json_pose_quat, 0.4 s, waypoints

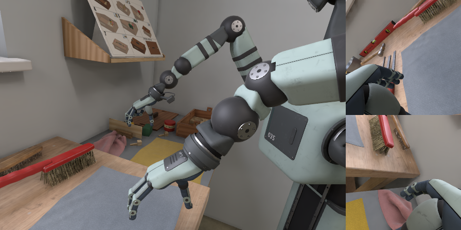R 545 -233 966, 0 -2 -100, 100 7 0, 75, tips 13 -5 104, 20 80 105, 5 84 105, -8 34 56. L 495 204 987, 0 0 -100, -100 0 0, 81, tips 13 10 103, 18 -89 104, 3 -89 105, -11 -90 102. Base. Camera 540 488 1259, -15 -93 -32, -99 13 10
{"right": {"position": [0.545, -0.233, 0.966], "rotation": [0.007, 0.681, 0.732, -0.004], "gripper": 0.075, "thumb": [0.013, -0.005, 0.104], "index": [0.020, 0.080, 0.105], "middle": [0.005, 0.084, 0.105], "ring": [-0.008, 0.034, 0.056]}, "left": {"position": [0.495, 0.204, 0.987], "rotation": [0.001, 0.707, -0.707, 0.000], "gripper": 0.081, "thumb": [0.013, 0.010, 0.103], "index": [0.018, -0.089, 0.104], "middle": [0.003, -0.089, 0.105], "ring": [-0.011, -0.090, 0.102]}, "base": [0.000, 0.000, 0.000]}

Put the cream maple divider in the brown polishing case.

{"right": {"position": [0.551, -0.331, 0.921], "rotation": [0.042, 0.573, 0.818, -0.016], "gripper": 0.044, "thumb": [0.013, 0.011, 0.105], "index": [0.020, 0.063, 0.105], "middle": [0.005, 0.066, 0.105]}, "left": {"position": [0.496, 0.202, 0.987], "rotation": [0.000, 0.707, -0.707, -0.001]}}
